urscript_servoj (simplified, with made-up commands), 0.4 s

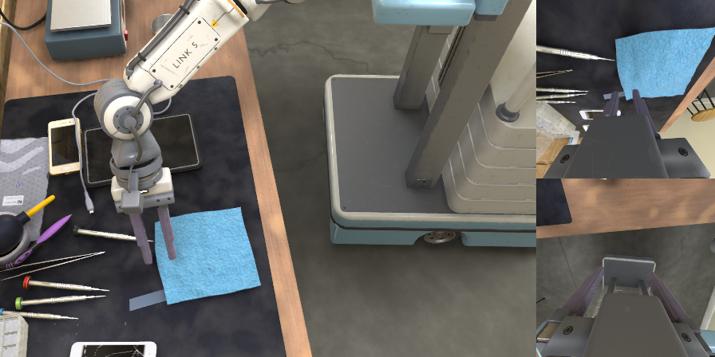R joints -44 15 119 0 46 44, 537 60 945, 0 0 -100, 0 -100 0, 80. L joints 40 72 46 -28 55 -102, 714 666 802, -11 41 -91, -98 -22 2, 25. Torso joints 658. Camera 562 1022 1569, -2 -54 -84, -100 -1 2
right: servoj([-0.7615, 0.2695, 2.0731, -0.0005, 0.7989, 0.7619])
right: rq_move(0)
left: servoj([0.6926, 1.2569, 0.7969, -0.4895, 0.9531, -1.7876])
left: rq_move(176)
set_torso([0.658])

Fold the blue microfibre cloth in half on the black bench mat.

left: servoj([0.6862, 1.3025, 0.7913, -0.5044, 0.9240, -1.7490])
